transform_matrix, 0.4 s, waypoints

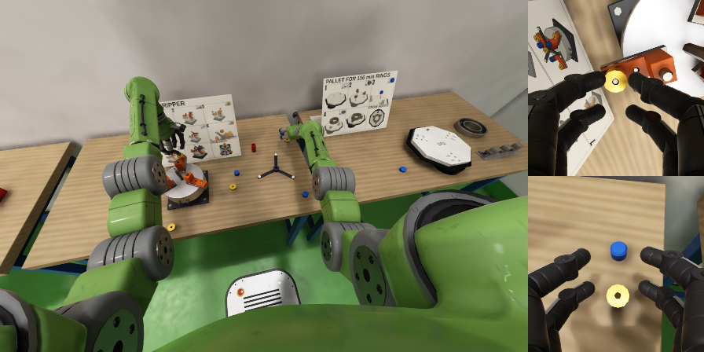R 797 -290 71, 76 14 -63, 17 -98 0, 45, tips 18 -31 146, 18 31 146, -18 31 146, -18 -30 146. L 684 246 171, 0 0 -100, -94 35 0, 20, tips 18 18 147, 18 -18 147, -18 -18 147, -18 18 147. Base. Camera 105 -15 730, 54 -11 -83, -21 -98 0
right matrix: 0.625 0.174 0.761 0.797 0.109 -0.985 0.135 -0.290 0.773 -0.002 -0.635 0.071; gripper: 0.045; thumb: 0.018 -0.031 0.146; index: 0.018 0.031 0.146; middle: -0.018 0.031 0.146; ring: -0.018 -0.030 0.146
left matrix: -0.350 -0.937 0.002 0.684 -0.937 0.350 -0.002 0.246 0.001 -0.002 -1.000 0.171; gripper: 0.020; thumb: 0.018 0.018 0.147; index: 0.018 -0.018 0.147; middle: -0.018 -0.018 0.147; ring: -0.018 0.018 0.147
base: 0.000 0.000 0.000

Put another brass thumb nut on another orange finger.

right matrix: 0.619 0.174 0.766 0.797 0.110 -0.985 0.134 -0.292 0.777 0.001 -0.629 0.030; gripper: 0.024; thumb: 0.018 -0.018 0.146; index: 0.018 0.018 0.146; middle: -0.018 0.019 0.146; ring: -0.018 -0.019 0.146
left matrix: -0.352 -0.936 0.002 0.684 -0.936 0.352 -0.001 0.246 0.001 -0.002 -1.000 0.171; thumb: 0.018 0.019 0.147; index: 0.018 -0.018 0.146
